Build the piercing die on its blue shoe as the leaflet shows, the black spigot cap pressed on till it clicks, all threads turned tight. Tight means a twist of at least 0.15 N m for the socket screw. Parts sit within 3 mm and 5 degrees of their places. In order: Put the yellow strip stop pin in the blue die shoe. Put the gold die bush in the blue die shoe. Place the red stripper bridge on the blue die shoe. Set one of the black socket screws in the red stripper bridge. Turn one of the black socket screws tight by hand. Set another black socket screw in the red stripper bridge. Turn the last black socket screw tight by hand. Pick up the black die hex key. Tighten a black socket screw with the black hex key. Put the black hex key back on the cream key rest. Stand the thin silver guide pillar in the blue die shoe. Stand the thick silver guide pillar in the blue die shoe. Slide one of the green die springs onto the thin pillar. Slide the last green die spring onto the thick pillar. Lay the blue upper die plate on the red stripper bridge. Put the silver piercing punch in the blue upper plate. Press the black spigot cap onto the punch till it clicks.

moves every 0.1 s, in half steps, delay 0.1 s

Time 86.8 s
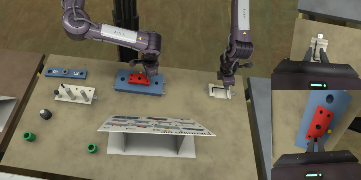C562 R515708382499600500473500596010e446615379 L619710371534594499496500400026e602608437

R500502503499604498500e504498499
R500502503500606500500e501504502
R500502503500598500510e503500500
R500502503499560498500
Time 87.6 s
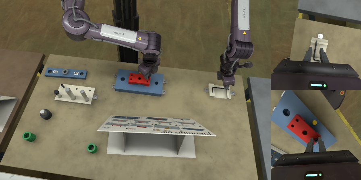C562 R515708382500600500573500569021e446615379 L619710371534594499496500400026e602608437

hold
hold
R498498501500454500500
R498498501500408500500e512472490
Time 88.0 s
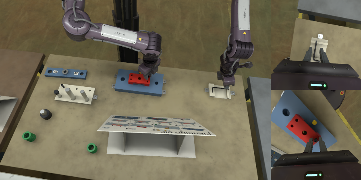C562 R515708382500600500573500569020e446615379 L619710371534594499496500400026e603608437

R498498501500394500500
R498498501500394500500
R497498503502394499500e515468490
R497498503502394499500
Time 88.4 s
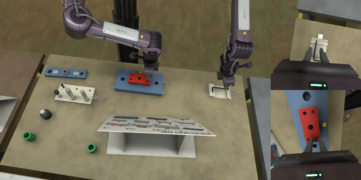C562 R516708382499600500506500600020e448609377 L619710371534594499496500400026e602608437

R498498501500394500500
R498498501500394500500
R497498503500394500500e519466495
R496498501500394500500
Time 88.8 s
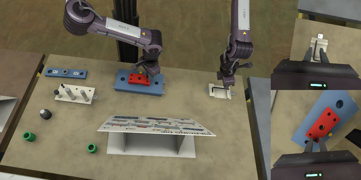C562 R516708382500600500432500573020e451603375 L619710371534594499496500400026e602608437

R498498501500394500500
R498498501499396498500e523466499
R497498503502396499500
R496498501500394500500e514482501
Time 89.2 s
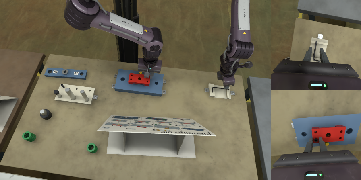C562 R516708382500600500400500501020e456595374 L619710371534594499496500400026e602608437

R498500501500394500500
R497500503500394500500e506496501
R497498500500394500500e497506500
R496498501500394500500e494506499
